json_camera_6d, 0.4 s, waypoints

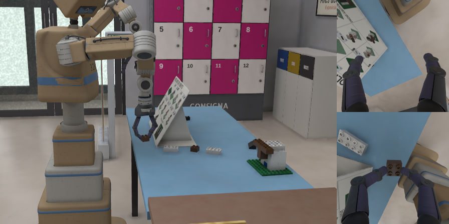R -103 105 1845, -1 97 25, -91 10 -41, 24, tips 0 -18 145, 0 23 145. L -172 -210 2186, -1 97 25, -92 -11 38, 126, tips 0 75 146, 0 -73 147. Base. Camera 629, 1 -97 -24
{"right": {"position": [-0.103, 0.105, 1.845], "rotation": [0.418, 0.229, -0.879, -0.909, 0.100, -0.405], "gripper": 0.024, "thumb": [0.000, -0.018, 0.145], "index": [0.000, 0.023, 0.145]}, "left": {"position": [-0.172, -0.210, 2.186], "rotation": [-0.390, 0.223, -0.893, -0.921, -0.106, 0.376], "gripper": 0.126, "thumb": [0.000, 0.075, 0.146], "index": [0.000, -0.073, 0.147]}, "base": [0.000, 0.000, 0.000]}

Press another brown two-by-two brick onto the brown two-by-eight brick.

{"right": {"position": [-0.059, 0.106, 1.692], "rotation": [0.612, 0.197, -0.766, -0.791, 0.142, -0.596], "gripper": 0.010, "thumb": [0.000, 0.011, 0.128], "index": [0.000, -0.023, 0.119]}, "left": {"position": [-0.172, -0.210, 2.184], "rotation": [-0.390, 0.224, -0.893, -0.921, -0.107, 0.376], "gripper": 0.126, "thumb": [0.000, 0.075, 0.146], "index": [0.000, -0.073, 0.147]}, "base": [0.000, 0.000, 0.001]}
